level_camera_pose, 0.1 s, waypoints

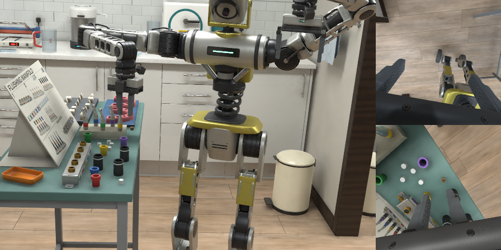R -192 477 1610, 0 100 0, 94 0 -33, 28. L 341 236 1457, 0 100 0, -96 0 27, 110. Base. Camera 626, 1 30 95, 100 -5 0
R452619652500600500594500467028 L585559614500600500404500527110 B500500500

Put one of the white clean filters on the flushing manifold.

R448625656500600500561500421028
